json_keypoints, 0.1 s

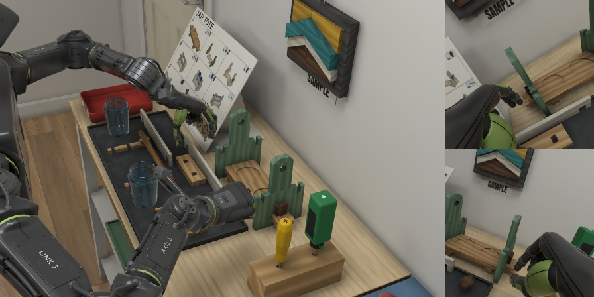R 504 -160 132, 34 44 -83, 90 9 42, 0, tips 15 37 124, 16 57 125, 6 43 74, -10 40 66, -21 39 60. L 508 149 114, 7 -15 -99, -99 -9 -6, 76, tips 15 -2 124, 24 -91 125, 6 -96 125, -10 -40 66, -21 -39 60. Base. Camera 167 -993 916, 28 77 -57, 94 -33 2
{"right": {"points": [463.2, -213.3, 231.1, 495.1, -161.0, 127.4, 513.1, -159.1, 135.9], "thumb": [14.9, 37.1, 124.3], "index": [16.1, 57.0, 125.2], "middle": [6.4, 43.2, 74.2], "ring": [-9.8, 40.1, 66.1], "little": [-21.5, 39.1, 59.9]}, "left": {"points": [498.8, 167.7, 232.7, 459.7, 144.9, 111.6, 555.5, 153.7, 117.4], "thumb": [15.4, -2.1, 124.5], "index": [23.8, -91.0, 125.2], "middle": [6.0, -95.9, 125.3], "ring": [-9.7, -39.9, 65.8], "little": [-21.0, -38.9, 59.5]}, "base": [0.0, 0.0, 0.000]}

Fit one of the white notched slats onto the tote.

{"right": {"points": [463.2, -213.2, 231.1, 495.1, -160.8, 127.5, 513.1, -158.9, 135.9], "thumb": [14.5, 36.3, 124.7], "index": [16.0, 57.2, 125.2], "middle": [5.6, 43.1, 74.2], "ring": [-9.9, 40.5, 66.6], "little": [-21.3, 39.2, 59.9]}, "left": {"points": [503.6, 171.2, 229.7, 474.4, 149.0, 109.5, 548.8, 157.0, 113.3], "thumb": [15.4, -15.1, 124.5], "index": [23.8, -78.0, 125.2], "middle": [6.0, -83.9, 125.3], "ring": [-9.8, -39.9, 65.4], "little": [-20.7, -38.8, 59.5]}}
